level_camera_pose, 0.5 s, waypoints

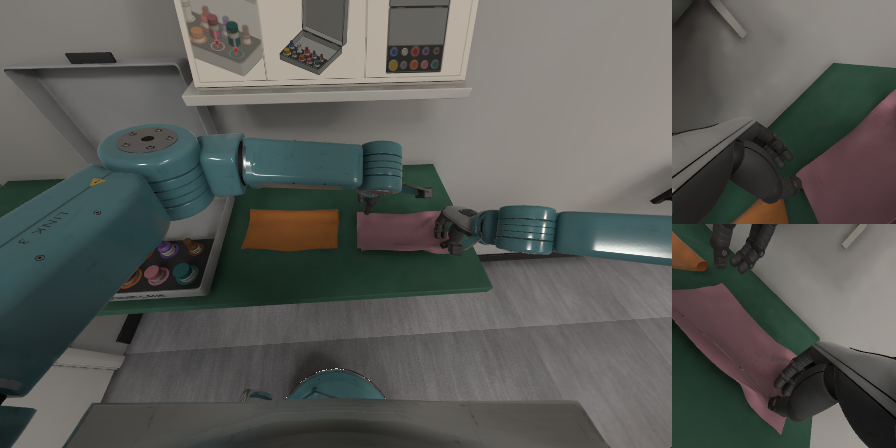R 265 473 297, 0 100 0, -4 0 100, 12, tips 15 33 125, 21 61 126, 4 60 125. L 74 416 364, 0 100 0, 4 0 -100, 24, tips 15 -27 124, 21 -67 125, 4 -66 126. Base. Camera 489, 0 81 59, 100 0 0
R566618324500600500496500600012t500500500i500500500m500500500 L519604341500600500504500400024t500500500i500500500m500500500 B500500500

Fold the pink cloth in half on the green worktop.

R567619322500600500496500600012t500500499i500499500m500501500
